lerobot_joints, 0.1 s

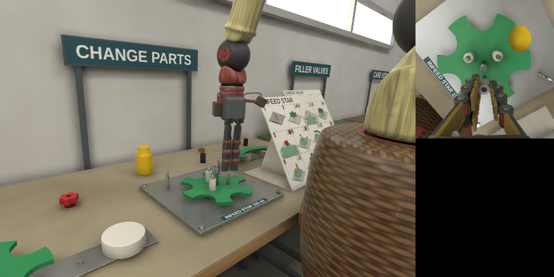R joints 13 4 44 114 0 17 -48, 402 -86 920, 0 0 -100, 57 -82 0, 16. Torso joints 310. Base. Camera 182 525 1140, 41 -88 -23, -90 -43 2
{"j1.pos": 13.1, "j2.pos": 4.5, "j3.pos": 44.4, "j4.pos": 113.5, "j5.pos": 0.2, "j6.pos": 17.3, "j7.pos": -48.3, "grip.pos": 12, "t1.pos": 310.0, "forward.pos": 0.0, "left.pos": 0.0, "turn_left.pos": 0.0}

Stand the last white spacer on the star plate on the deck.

{"j1.pos": 13.1, "j2.pos": 5.0, "j3.pos": 44.8, "j4.pos": 113.2, "j5.pos": 0.1, "j6.pos": 16.7, "j7.pos": -48.3, "grip.pos": 7, "t1.pos": 310.0, "forward.pos": 0.2, "left.pos": 0.1, "turn_left.pos": 0.0}
